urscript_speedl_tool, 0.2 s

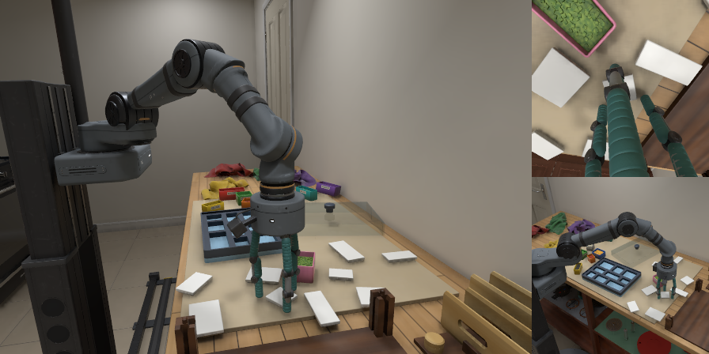R 16 367 565, 0 100 -1, 97 0 -23, 67. Base. Camera 396, -1 23 97, 100 3 0

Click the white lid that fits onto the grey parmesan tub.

speedl(in_tool([-0.001, 0.000, 0.005, 0.00, 0.00, 0.00]), a=5)
rq_move(163)
set_base([0.000, 0.000, 0.00])
